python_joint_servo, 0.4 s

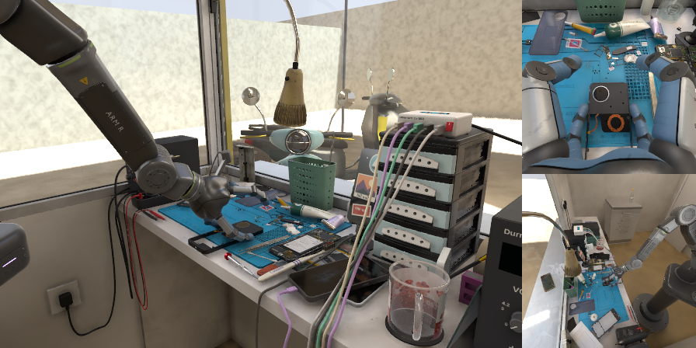R joints 1 42 33 117 -3 -24 110, 536 343 49, 59 56 -58, 19 -80 -58, 106, tips 0 -60 146, 60 0 146, 2 61 146, -61 -2 146. Camera 641 -450 361, -8 96 -26, 100 7 -3
arm.servo_j([0.012, 0.731, 0.578, 2.042, -0.060, -0.427, 1.928])
arm.gripper.move(0.106)
arm.move_thumb(0.000, -0.060, 0.146)
arm.move_index(0.060, 0.000, 0.146)
arm.move_middle(0.002, 0.061, 0.146)
arm.move_ring(-0.061, -0.002, 0.146)

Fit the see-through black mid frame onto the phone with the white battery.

arm.servo_j([0.069, 0.705, 0.615, 1.987, -0.090, -0.329, 1.943])
arm.gripper.move(0.105)
arm.move_middle(-0.003, 0.060, 0.147)
arm.move_ring(-0.060, 0.003, 0.147)
